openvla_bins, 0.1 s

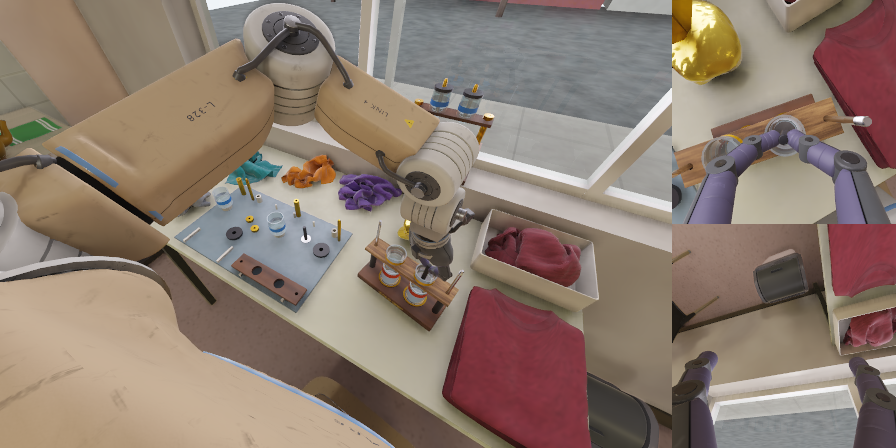R 603 155 203, 32 41 85, -63 -58 52, 126, tips 0 -74 146, 0 74 147. L 199 89 544, 29 49 82, 50 65 -57, 4, tips 0 10 145, 0 -11 146. Base. Head 36 48. Camera 627, 0 -67 -74

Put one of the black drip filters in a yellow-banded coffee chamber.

128 128 128 128 128 128 255 128 128 128 128 128 128 128 131 130 128 128 128 0 128 128 128 128 128 128 128 128 128 128 128
